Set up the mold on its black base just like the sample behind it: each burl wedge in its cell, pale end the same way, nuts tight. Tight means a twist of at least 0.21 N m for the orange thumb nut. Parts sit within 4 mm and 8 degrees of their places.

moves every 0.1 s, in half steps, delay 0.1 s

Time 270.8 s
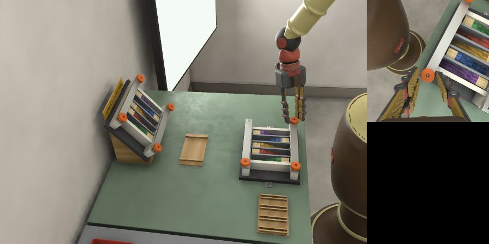C540 R577730523509597477406500466038e627577511

R507498494526500510500
R505500493526500510500
R504500495524500509500
R503498499515500506500
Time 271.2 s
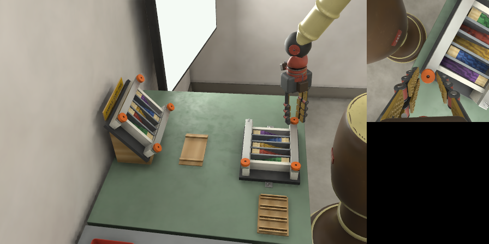C540 R578730521502600496406500466038e634574505

hold
R502498501
R502498501500500500483
hold
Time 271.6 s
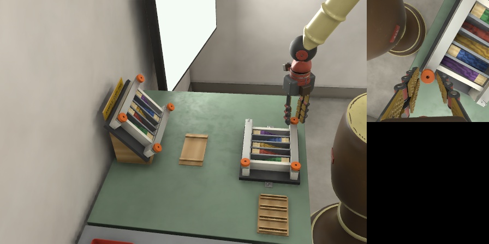C540 R578730521500600500406500466038e635574504

hold
hold
hold
hold
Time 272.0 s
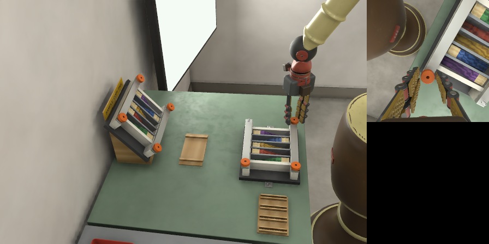C540 R578730521500600501406500466029e635574504

hold
hold
hold
R502498501500500500490
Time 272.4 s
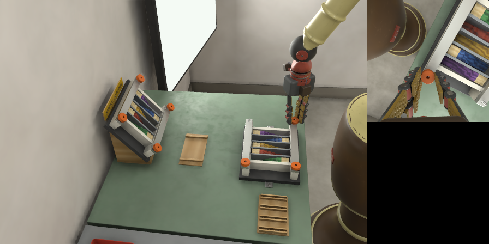C540 R578730521500600501406500466028e635574504

hold
hold
hold
hold
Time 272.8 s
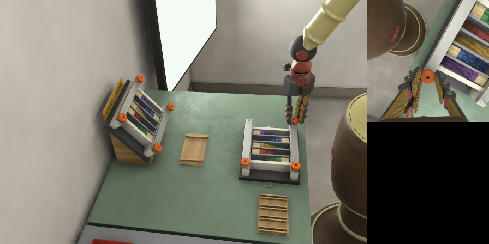C540 R578730521500600501406500466027e635574504

R502498501500548500504
R501498503500594500500
R501498503500616500500
R501498503500616500500
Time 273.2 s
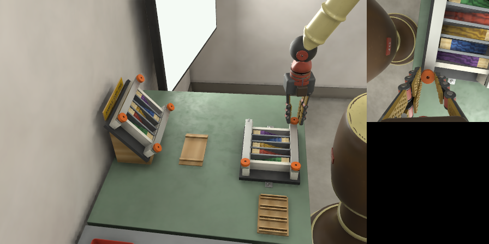C540 R578730521500600501400500508027e635574504

R500498500500616500500
R500498500500616500500
R500498500500618500500
R500498500499618502500
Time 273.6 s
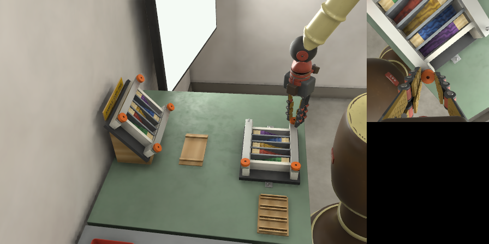C540 R579730522501600500449500586028e635574504

R499498502499616502500
R499498502500616500500
R499498502500616500500
R501498503499616502500
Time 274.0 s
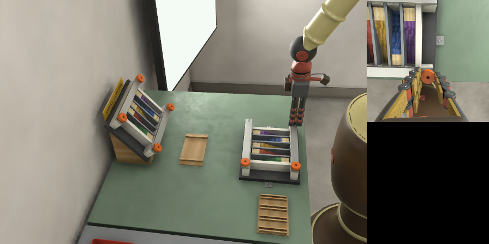C540 R579730521501600499531500595028e634574504

R500498504499618502500
R500498504500618500500
R500498504502616501500
R500498504502616501500
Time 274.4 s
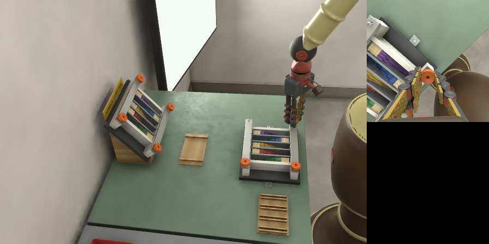C540 R579730521500600499592500540028e634574504

R500498504502616501500
R500498504500616500500
R500498504500616500500
R500498504502616501500e501502498
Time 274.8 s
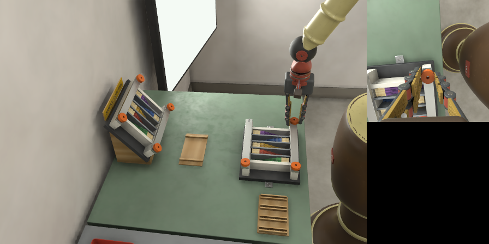C540 R579730520499600499591500457028e634574504

R500498504502616501500
R500496504500618500500
R500496504500618500500
R501496503501610498514
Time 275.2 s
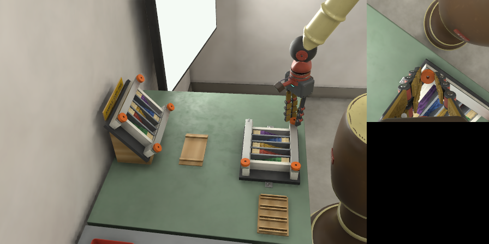C540 R578730520499600500527500404028e635574504

R501496503501578498509
R503496503500544500500
hold
R504498501500504500500
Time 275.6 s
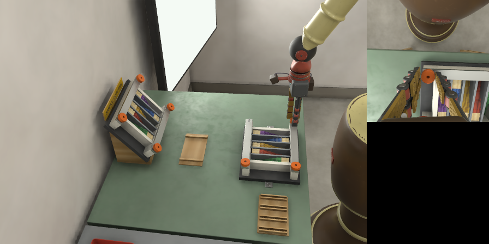C540 R578730521499600500489500401037e634574504

hold
hold
hold
hold
R502496501500452500500
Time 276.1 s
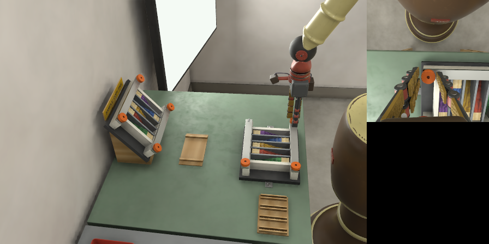C540 R578730521500600500489500401037e634574504

R502496501500402500500
R502498501500378500500
R504498501500378500500
R504498501499378502500
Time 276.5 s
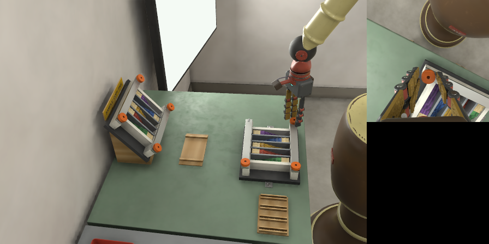C540 R578730521500600500544500410037e634574504

R504498501499378502500
R504498501500376500500
R502496501500376500500
R502496501500378500500
